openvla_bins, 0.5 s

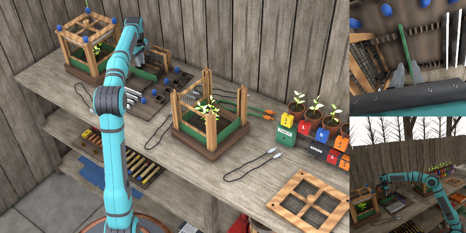R -176 -278 2267, 9 72 69, -57 60 -56, 19. Base. Camera 2298, -9 -72 -69

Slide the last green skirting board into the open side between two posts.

151 161 139 128 128 128 44 128 128 128
